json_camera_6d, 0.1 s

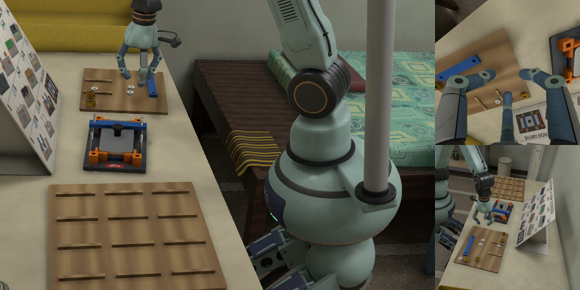R -203 -176 1857, -13 87 47, -72 25 -65, 46, tips 0 -31 146, 27 16 146, -26 15 147. Base. Camera 837, 11 -88 -47
{"arm": {"position": [-0.203, -0.176, 1.857], "rotation": [0.684, 0.422, -0.595, -0.718, 0.247, -0.651], "gripper": 0.046, "thumb": [0.000, -0.031, 0.146], "index": [0.027, 0.016, 0.146], "middle": [-0.026, 0.015, 0.147]}, "base": [0.000, 0.000, 0.000]}

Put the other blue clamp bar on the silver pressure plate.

{"arm": {"position": [-0.194, -0.196, 1.921], "rotation": [0.432, 0.478, -0.765, -0.895, 0.120, -0.431], "gripper": 0.045, "thumb": [0.000, -0.031, 0.147], "index": [0.027, 0.016, 0.147], "middle": [-0.026, 0.016, 0.147]}, "base": [0.000, 0.000, 0.000]}
